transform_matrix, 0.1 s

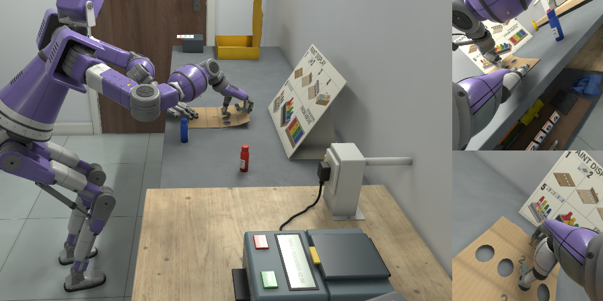R 617 -360 863, 8 -2 -100, 96 -26 8, 37, tips 15 13 111, 15 85 114, 6 43 74, -10 41 66. L 386 -251 819, 12 -15 -98, -71 68 -19, 30, tips 56 -104 74, 27 -144 97, 5 -154 101, -18 -145 98. Base. Camera -116 -1782 1566, 38 79 -47, 91 -42 3
right matrix: 0.261 0.962 0.079 0.617 0.965 -0.260 -0.023 -0.360 -0.001 0.082 -0.997 0.863; gripper: 0.037; thumb: 0.015 0.013 0.111; index: 0.015 0.085 0.114; middle: 0.006 0.043 0.074; ring: -0.010 0.041 0.066
left matrix: -0.694 -0.710 0.122 0.386 -0.720 0.677 -0.152 -0.251 0.025 -0.193 -0.981 0.819; gripper: 0.030; thumb: 0.056 -0.104 0.074; index: 0.027 -0.144 0.097; middle: 0.005 -0.154 0.101; ring: -0.018 -0.145 0.098
base: 0.000 0.000 0.000

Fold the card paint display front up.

right matrix: 0.261 0.950 0.172 0.617 0.965 -0.257 -0.049 -0.360 -0.003 0.179 -0.984 0.857; gripper: 0.036; thumb: 0.015 0.011 0.112; index: 0.015 0.082 0.114; middle: 0.006 0.044 0.075
left matrix: -0.688 -0.724 0.050 0.385 -0.725 0.683 -0.090 -0.247 0.031 -0.098 -0.995 0.803; gripper: 0.015; index: 0.027 -0.143 0.097; middle: 0.004 -0.127 0.123; ring: -0.019 -0.139 0.103
